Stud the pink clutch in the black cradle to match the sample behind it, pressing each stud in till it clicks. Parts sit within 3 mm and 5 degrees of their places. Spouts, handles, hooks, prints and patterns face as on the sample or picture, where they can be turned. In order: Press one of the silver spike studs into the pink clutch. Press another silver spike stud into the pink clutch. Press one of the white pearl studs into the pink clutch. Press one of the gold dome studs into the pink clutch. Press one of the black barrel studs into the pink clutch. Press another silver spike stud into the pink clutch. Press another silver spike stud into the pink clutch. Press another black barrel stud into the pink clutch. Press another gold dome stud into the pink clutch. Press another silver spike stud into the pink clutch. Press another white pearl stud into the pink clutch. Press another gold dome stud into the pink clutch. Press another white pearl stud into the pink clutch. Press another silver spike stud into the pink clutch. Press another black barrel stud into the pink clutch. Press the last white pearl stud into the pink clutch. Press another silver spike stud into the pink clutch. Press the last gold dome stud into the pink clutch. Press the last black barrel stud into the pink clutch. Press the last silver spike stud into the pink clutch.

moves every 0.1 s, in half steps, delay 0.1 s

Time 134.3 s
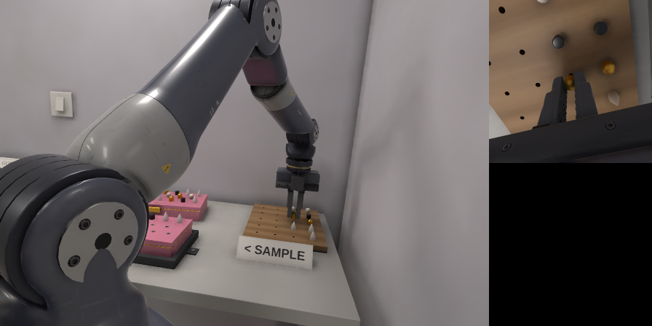C512 R533570425500600501599500483012e494468364

R442434476
R415466464
R403488459498500501500
R400496456
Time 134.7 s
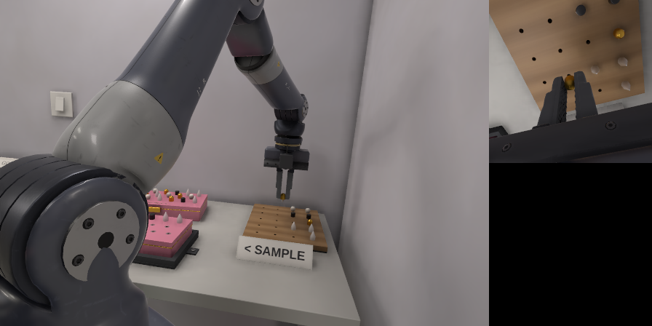C512 R521557420500600501599500483012e485457356

R398498457
R398498457
R398498457
R398498457
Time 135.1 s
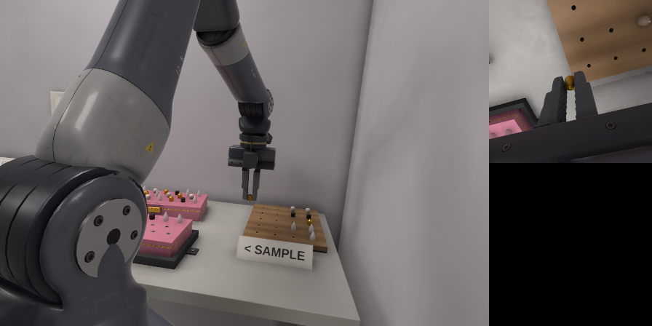C512 R499557411500600500599500483012e473449347

R399498459
R400500458
R400500458
R399498459
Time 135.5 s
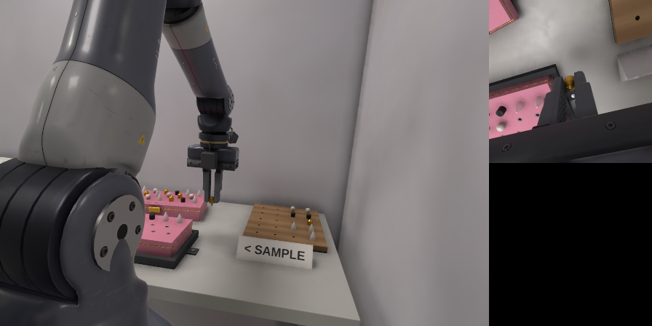C512 R477557402501600500599499483012e463443339

R399500459
R406502460
R428510471
R453516480
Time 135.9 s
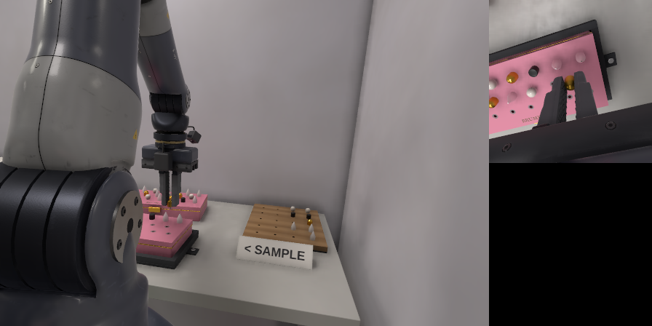C512 R455557392501600500599499483012e456441331

R476516490
R495512498
hold
hold
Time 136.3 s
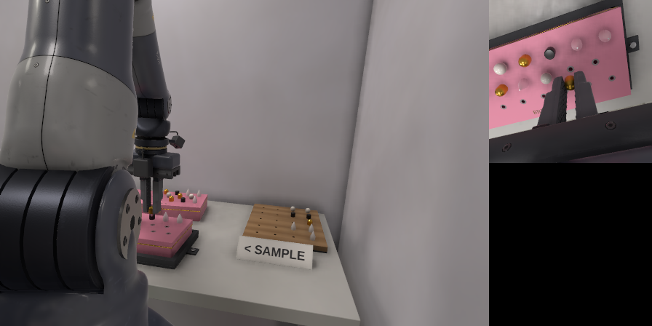C512 R448560390500600500599500483012e454441332

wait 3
R504500498
hold
R502500499
hold
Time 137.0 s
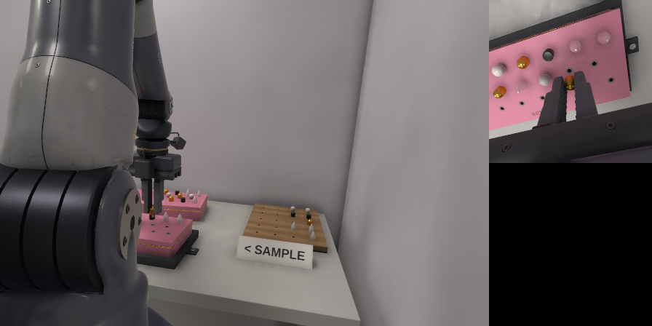C512 R449561390500600500599500483012e454441332

hold
R500510500
R498522501
R500526500
R502522499
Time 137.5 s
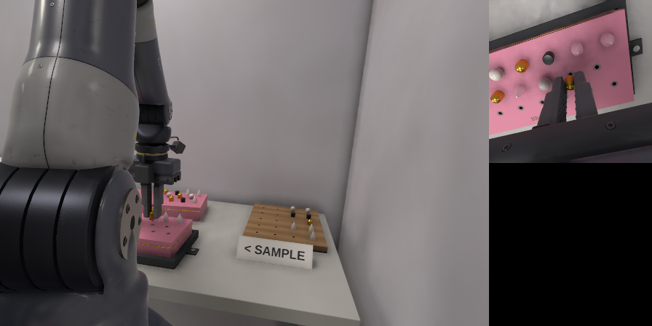C512 R448564390500600500599500483012e454442334

R502518499
R500518500
R501518497
R502522499
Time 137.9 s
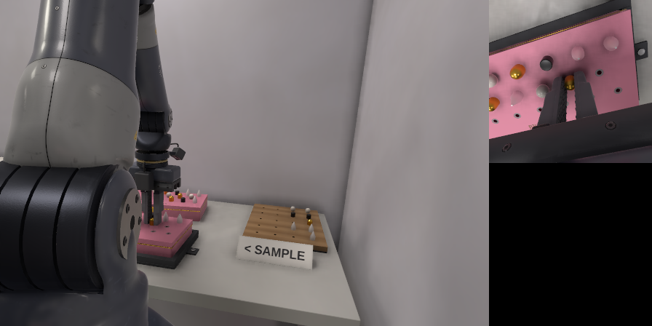C512 R448567390500600500599500483012e454443338

R502524499
R502518499
R501506497
R501498497
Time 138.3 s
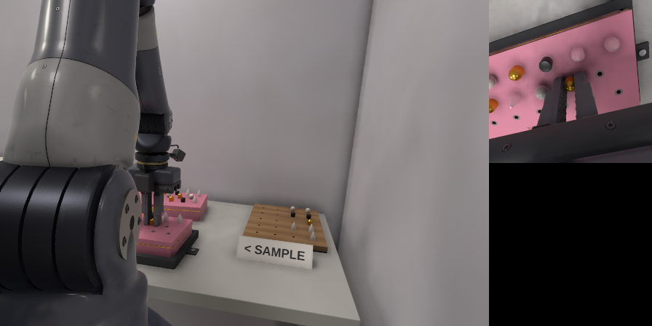C512 R448568390500600500599500483012e454443339

R501494497
R502492499
hold
R500494500
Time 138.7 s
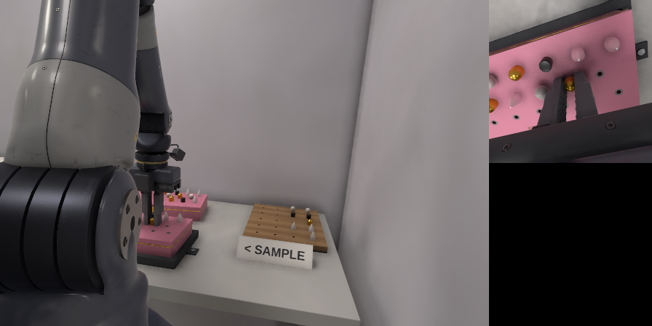C512 R449567390501600500599499483012e454443338

hold
hold
R502498499
R502500499501500502510
R499500498501500502509
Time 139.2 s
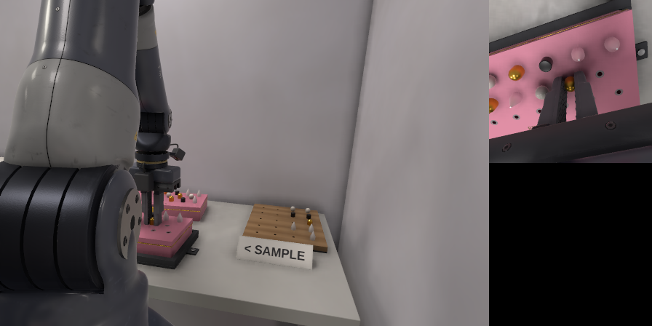C512 R449567390501600500599499483013e454443338

hold
R501500497
R502496499
R502478499
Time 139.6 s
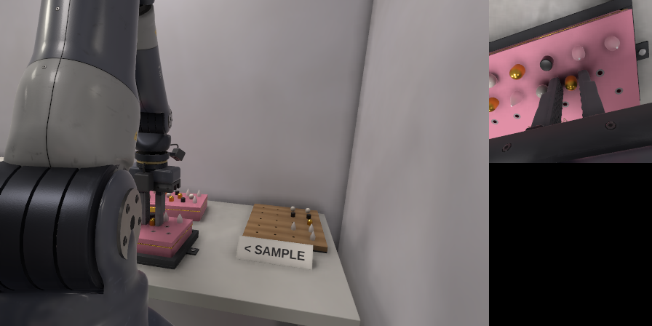C512 R448567390500600500599500483021e454443338

R505458502
R527448513
R552456529
R574476545
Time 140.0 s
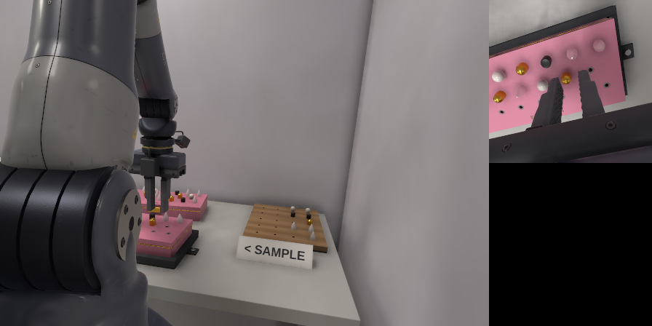C512 R452559393500600500599500483021e455441333

R588496555
R594504557
R594506557
R594506557
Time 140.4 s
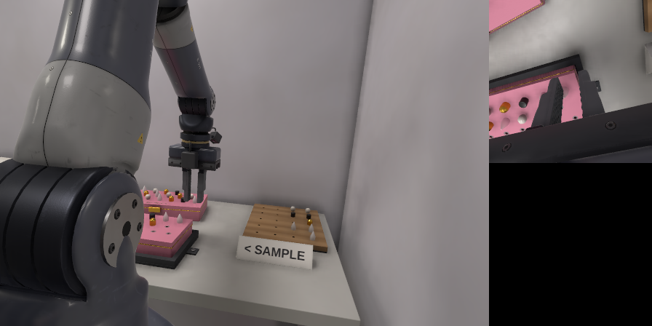C512 R471557405499600500599501483021e461444340

R594506557
R594504557
R593504555
R591506556
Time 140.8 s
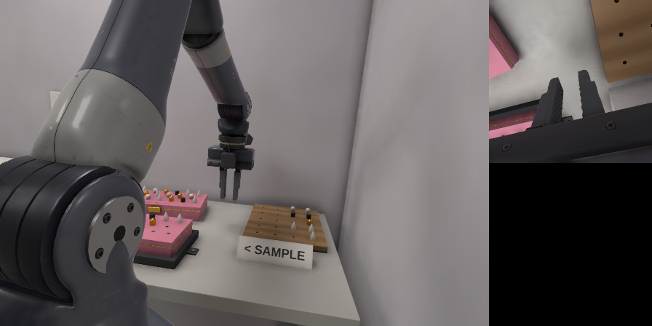C512 R491559418499600500599501483021e470450351

R591506556
R591504556
R591504556
R593504555
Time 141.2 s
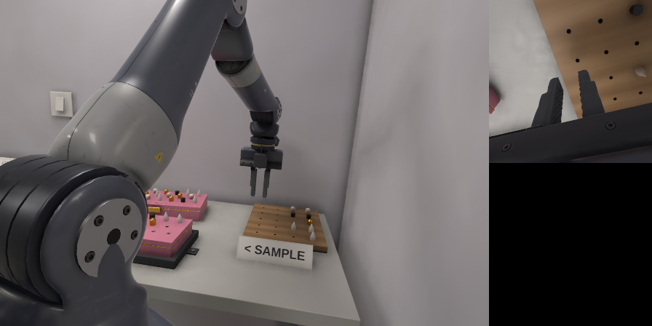C512 R511560431499600500599501483021e480460362

R590506554
R587514553
R581526550
R557532535
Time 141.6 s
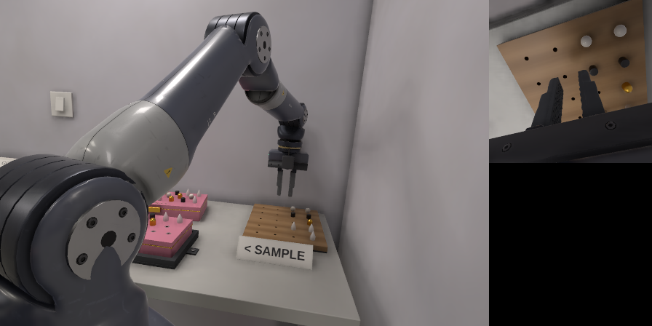C512 R531563443499600499599501483021e492475372

R533532519
R514518509
hold
hold
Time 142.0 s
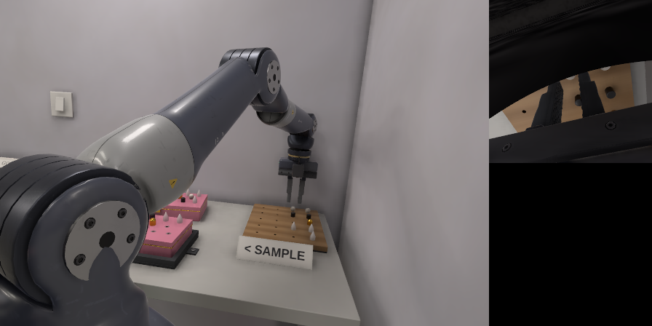C512 R537569448499600500599501483021e497486377

hold
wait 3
R498496496
hold
hold
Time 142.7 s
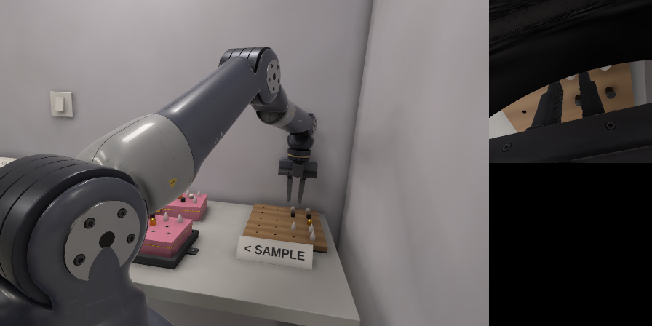C512 R537568448500600500599500483021e497486377

hold
R499516498
R499530498
R499532498
R499524498
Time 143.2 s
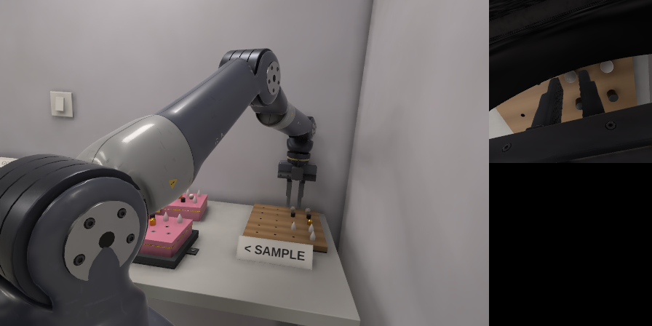C512 R537572448500600500599500483021e498487377

R499514498
hold
hold
R501498497500500500479
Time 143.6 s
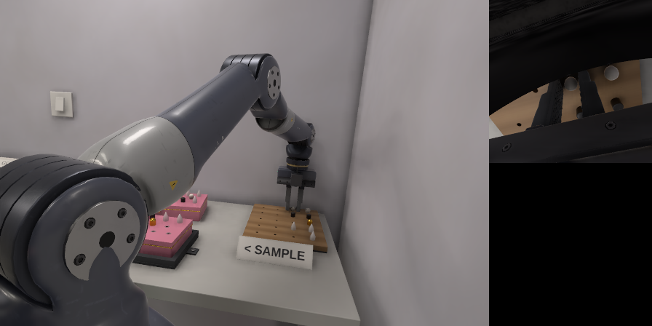C512 R537575448500600500599500483021e498489378

hold
hold
R499498498
R499494498
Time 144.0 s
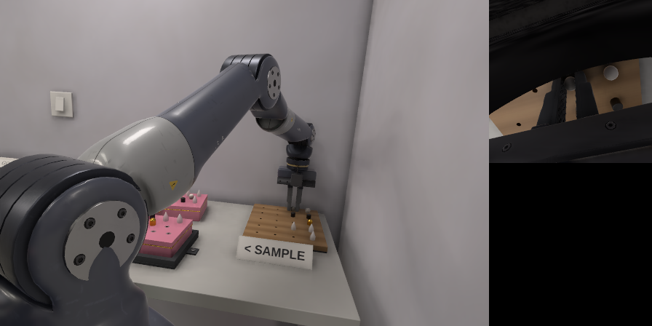C512 R537575448500600500599500483013e498489378

R499478498
R499456498
R492430493
R480416484
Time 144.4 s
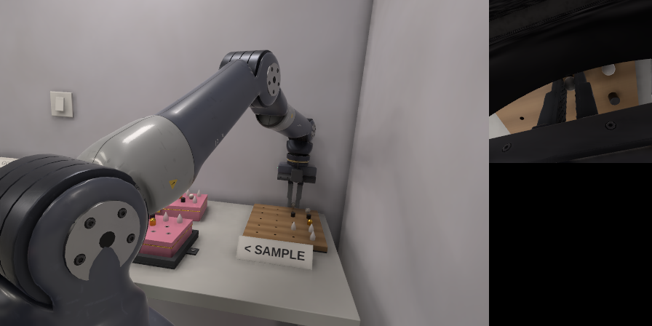C512 R537571448500600500599500483013e497487377

R454434465
R432462448
R418482440
R416494436
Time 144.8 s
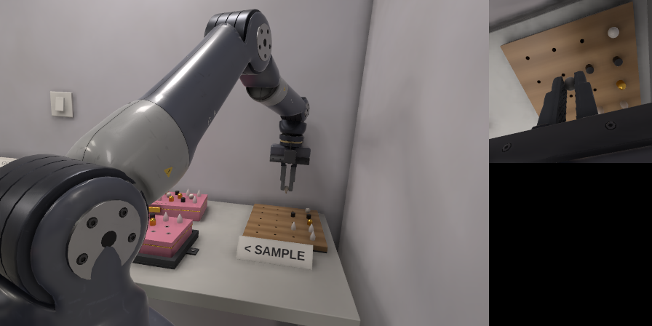C512 R527557441500600500599500483013e490471370

R413500435
R414498437
R414498437
R413498435
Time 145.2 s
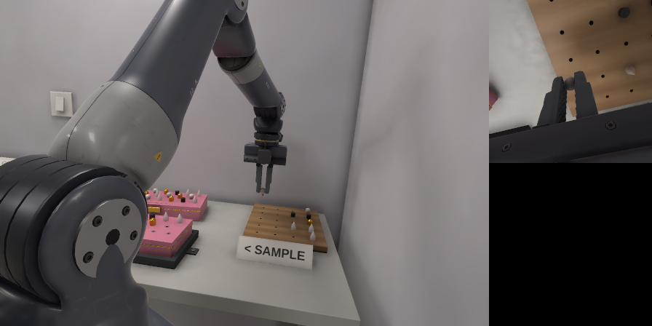C512 R509557427500600500599500483013e480457359

R415498434
R416498436
R414498437
R414498437
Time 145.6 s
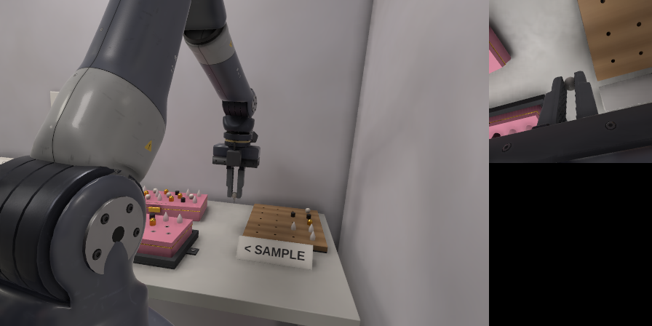C512 R490557413500600500599500483013e470448348

R415498439
R415500439
R416502436
R421502440
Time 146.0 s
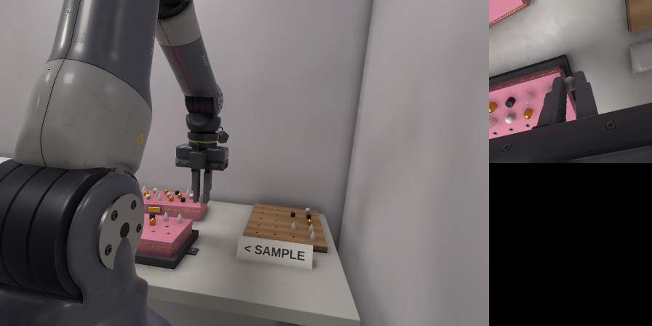C512 R471557399500600500599500483013e461442336

R440508455
R462516471
R482518487
R495512496
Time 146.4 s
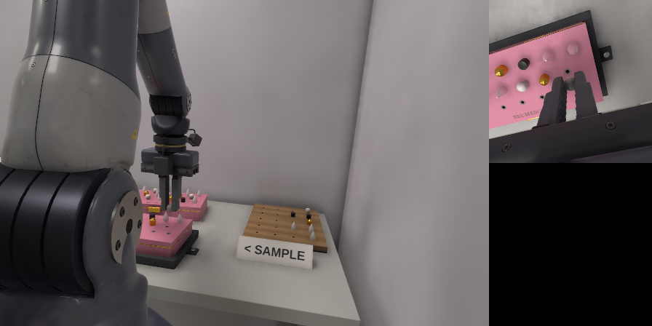C512 R458559389500600500599500483013e457440329

hold
R502500499
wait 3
R502500499
hold
R502500499
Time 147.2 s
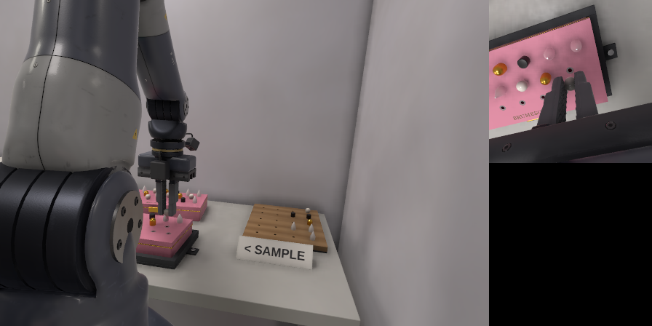C512 R457561389500600500599500483013e457441331

R502500499
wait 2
R500512500
R500522500
R500524500
R500522500
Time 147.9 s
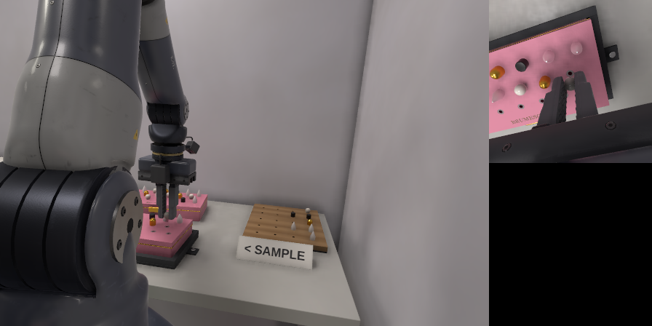C512 R457563389500600500599500483013e457441333

R500520500
R502520499
R502520499
R502522499
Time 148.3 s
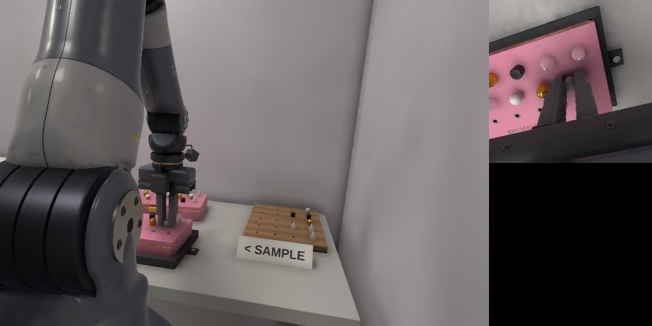C512 R457567389500600500599500483013e457443337

R502524499
R502522499
R502510499
R501498497
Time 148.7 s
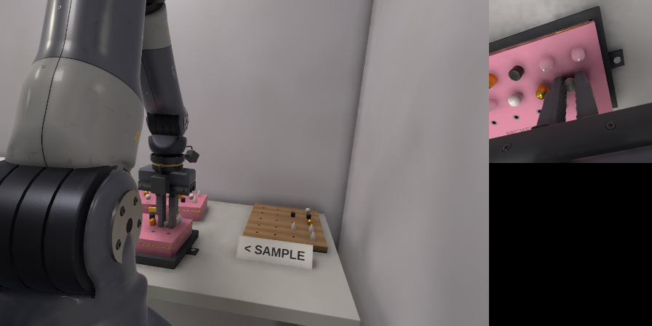C512 R457568389500600500599500483013e457443337

R502494499
R502492499
hold
hold
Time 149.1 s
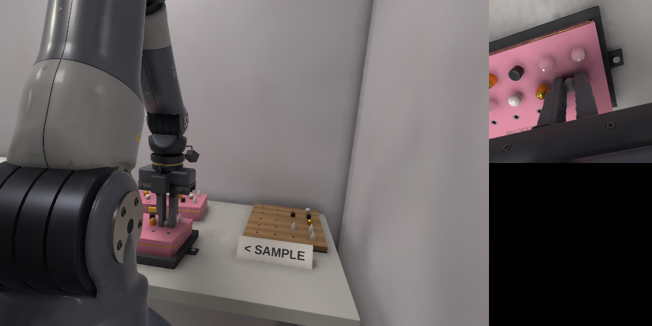C512 R457568389500600500599500483013e457443337

hold
R500496500501500502510
R500496500501500502509
hold
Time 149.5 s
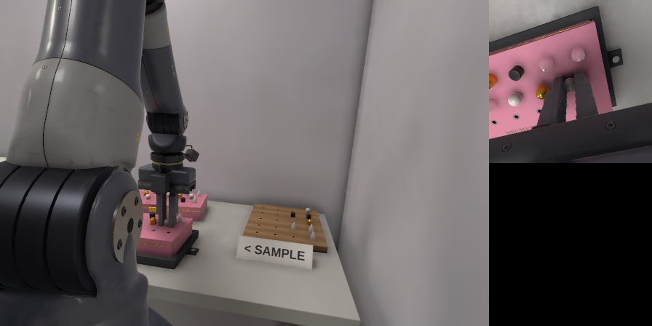C512 R457567389500600500599499483017e457443337

R501500497
R501490497
R501470497
R515456503
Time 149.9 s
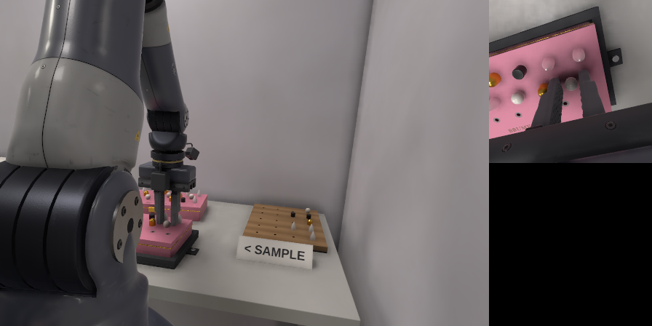C512 R457565389500600500599500483022e457442336

R541454510
R568466521
R589486527
R600502530
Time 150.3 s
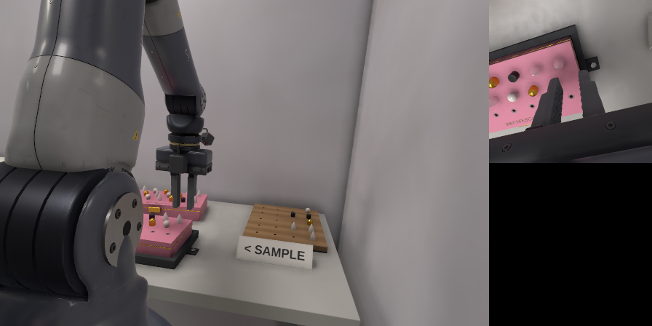C512 R467557393499600500599501483022e459441331

R603508531
R603508531
R602508530
R603508531501500497500
